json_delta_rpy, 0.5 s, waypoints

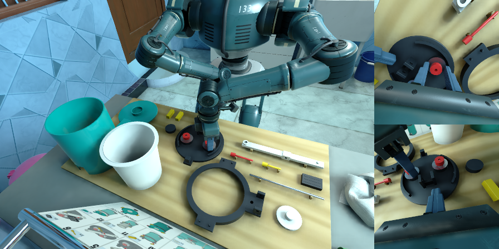R 354 -7 35, 79 -8 -61, -10 -99 0, 0. L 450 50 47, 1 0 -100, 87 49 1, 38. Base. Camera 874 213 583, -62 -36 -70, -42 90 -9

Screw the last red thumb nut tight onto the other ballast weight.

{"right": {"position": {"x": -0.4, "y": -0.9, "z": -4.9}, "rotation": {"roll": -0.1, "pitch": 0.9, "yaw": 0.1}}, "left": {"position": {"x": -0.2, "y": -0.1, "z": -1.1}, "rotation": {"roll": 0.2, "pitch": -0.2, "yaw": 23.5}}, "base": {"forward": -0.1, "left": 0.0, "turn_left": 0.0}}
